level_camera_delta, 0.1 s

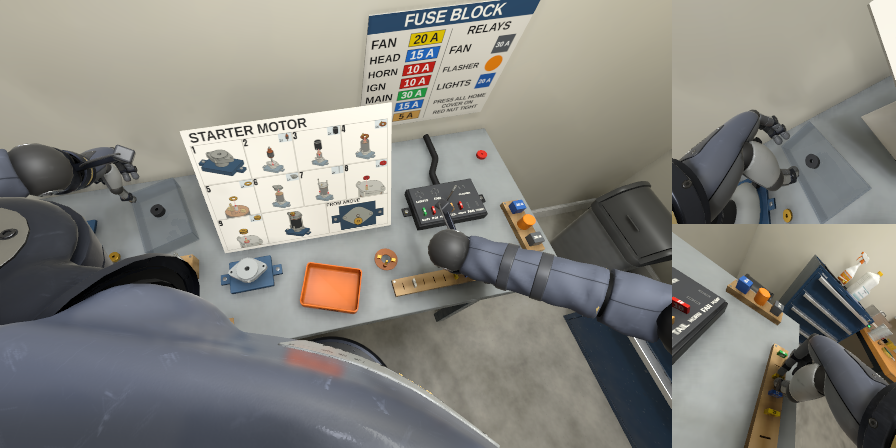R 327 678 227, 13 99 1, 99 -13 8, 0, tips 15 37 124, 16 56 125, 7 44 74, -10 40 66, -22 39 60. L -440 547 369, 0 100 0, 32 0 -95, 44, tips 15 -17 124, 23 -77 125, 6 -76 125, -10 -40 66, -21 -39 60. Base. Head 23 63. Camera 707, 0 89 45, 100 0 0

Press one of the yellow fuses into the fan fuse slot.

R501499500500500500501t500503500i500497500m500500500r500500500l500500500 L500500500500500500501t500500500m500501500r500500500l501500500 B500500500 E500500
